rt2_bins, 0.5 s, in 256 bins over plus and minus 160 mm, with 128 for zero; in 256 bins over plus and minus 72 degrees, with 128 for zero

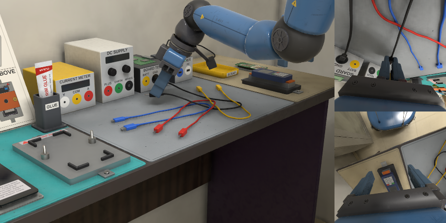R 453 -86 102, 0 0 -100, 0 100 0, 94. L 596 274 40, 33 33 -88, -71 71 0, 11. Base. Camera -398 921 400, 78 -53 -33, -56 -83 0

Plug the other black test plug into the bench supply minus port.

0 128 128 128 128 128 128 0 150 135 153 128 128 89 255 128 128 128
